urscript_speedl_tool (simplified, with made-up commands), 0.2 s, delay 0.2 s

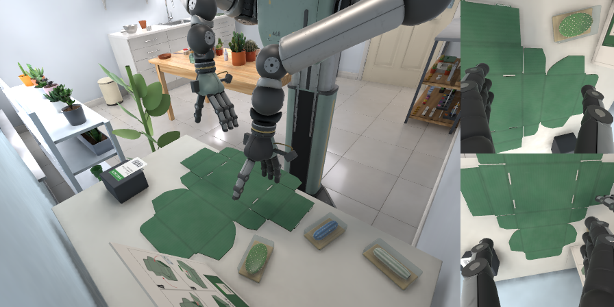R -85 352 671, 2 98 -19, 75 -15 -65, 126, tips 0 -75 145, 23 74 147, 0 74 147, -23 74 147. L 29 455 485, -16 97 -18, -67 -24 -70, 126, tips 0 76 145, 23 -74 147, 0 -74 147, -23 -74 147. Base. Camera 1386, -5 58 81, 100 9 0

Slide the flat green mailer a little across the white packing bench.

right: speedl(in_tool([0.070, -0.067, 0.203, -0.26, -0.20, 0.02]), a=5)
right: rq_move(0)
right: set_thumb([0.000, 0.000, 0.000])
right: set_index([0.000, 0.000, 0.000])
right: set_middle([0.000, 0.000, 0.000])
right: set_ring([0.000, 0.000, 0.000])
left: speedl(in_tool([-0.001, 0.001, 0.001, 0.00, 0.00, 0.00]), a=5)
left: rq_move(0)
left: set_thumb([0.000, 0.000, 0.000])
left: set_index([0.000, 0.000, 0.000])
left: set_middle([0.000, 0.000, 0.000])
left: set_ring([0.000, 0.000, 0.000])
set_base([0.000, 0.000, 0.00])
